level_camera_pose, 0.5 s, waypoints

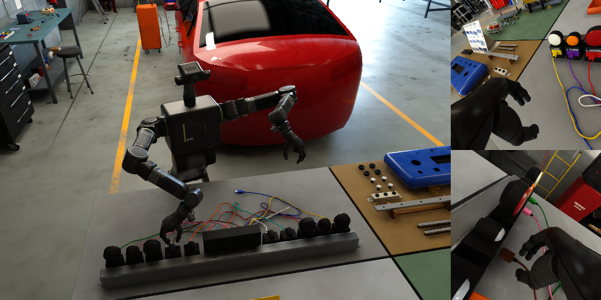R -265 1137 1035, 0 99 -13, -99 -3 -16, 22, tips 15 28 125, 23 66 126, 7 65 125, -10 40 66, -22 39 59. L 298 976 1393, -7 99 -12, -89 -1 45, 44, tips 16 -17 124, 24 -76 125, 6 -76 125, -10 -40 66, -22 -39 60. Base. Camera 1191, -2 55 84, 100 3 0
R434784509500599487401497484022t500500500i500500500m500500500r500500500l500500500 L574744598493599488411499545044t500500500i500500500m500500500r500500500l500500500 B500500500

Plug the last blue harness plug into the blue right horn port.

R434785508500599487401497484002t500511500i500487500m500490500l501499500 Ll500499500
